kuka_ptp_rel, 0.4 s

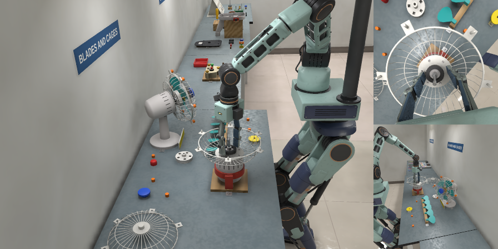R joints -79 44 -48 106 41 50 52, 384 325 161, 1 -1 -100, -67 -74 0, 66. Torso joints 368. Base. Camera 376 1495 863, 12 -88 -46, -99 -11 -6

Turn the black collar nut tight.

PTP_REL {A1 7.21, A2 -4.25, A3 10.39, A4 0.32, A5 -9.01, A6 -4.45, A7 -39.38}
SET_torso({t1 1.0})
